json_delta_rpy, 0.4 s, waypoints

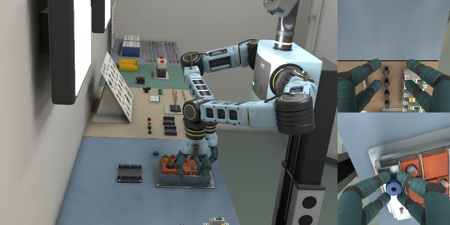R 299 30 956, 0 -1 -100, 97 -24 1, 8, tips 19 -12 131, 19 12 131, -19 13 131, -19 -13 131. L 383 295 1052, 0 0 -100, -100 1 0, 37, tips 19 27 131, 19 -26 131, -19 -27 131, -19 26 131. Base. Camera 567 1490 1722, -8 -93 -36, -100 6 6

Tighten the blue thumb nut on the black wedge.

{"right": {"position": {"x": 0.5, "y": -0.1, "z": 0.2}, "rotation": {"roll": -0.1, "pitch": 0.3, "yaw": 57.1}, "grip": 0.00, "thumb": {"thumb_x": 0.0, "thumb_y": 4.0, "thumb_z": 0.0}, "index": {"index_x": 0.0, "index_y": -5.0, "index_z": 0.0}, "middle": {"middle_x": 0.0, "middle_y": -5.0, "middle_z": 0.0}, "ring": {"ring_x": 0.0, "ring_y": 4.0, "ring_z": 0.0}}, "left": {"position": {"x": 0.0, "y": -0.1, "z": 0.0}, "thumb": {"thumb_x": 0.0, "thumb_y": 0.2, "thumb_z": 0.0}, "index": {"index_x": 0.0, "index_y": -0.4, "index_z": 0.1}, "middle": {"middle_x": 0.0, "middle_y": 0.1, "middle_z": 0.1}, "ring": {"ring_x": 0.0, "ring_y": -0.7, "ring_z": -0.1}}, "base": {"forward": 0.1, "left": 0.0, "turn_left": 0.0}}
